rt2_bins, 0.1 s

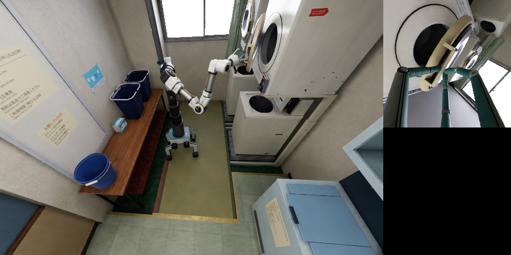R 643 -226 1507, 76 65 0, -65 76 -1, 9, tips 0 -24 195, 1 -4 195, -4 -3 197. Base. Camera 132 -1356 1950, 3 68 -73, 99 -11 -6

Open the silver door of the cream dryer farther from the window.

0 122 133 128 128 128 127 127 128 128 128 128 128 128 128 128 128 128 128 128
